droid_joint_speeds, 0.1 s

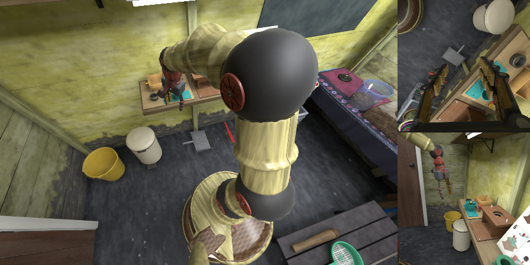R joints 6 -6 23 103 1 48 60, 549 -50 914, 21 -1 -98, 89 41 18, 66. Torso joints 6. Base. Camera 33 152 1484, 44 -30 -84, -56 -83 0

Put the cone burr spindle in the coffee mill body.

[0.24, 0.29, -0.02, -0.33, 0.18, -0.18, 1.02, 0.74, 0.000, 0.000, 0.000, 0.00]
